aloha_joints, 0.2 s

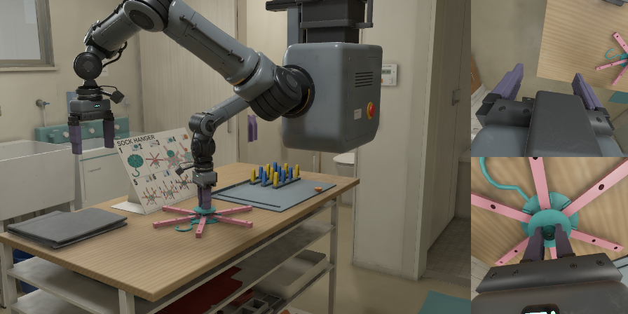R joints 89 10 -114 85 -66 2 -79, 482 -41 53, 0 0 -100, 89 -45 0, 23. L joints -33 135 27 97 -70 35 127, 487 417 332, 0 0 -100, 0 -100 0, 94. Torso joints 688. Base. Camera -507 1210 542, 55 -81 -20, -83 -56 -1
[-0.569, 2.360, 0.468, 1.691, -1.220, 0.604, 2.209, 1.00, 1.562, 0.182, -1.995, 1.478, -1.147, 0.027, -1.374, 0.25, 0.688, 0.000, 0.000, 0.000]

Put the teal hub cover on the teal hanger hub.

[-0.569, 2.360, 0.468, 1.691, -1.220, 0.604, 2.209, 1.00, 1.553, 0.178, -2.000, 1.469, -1.141, 0.023, -1.379, 0.00, 0.688, 0.000, 0.000, 0.000]
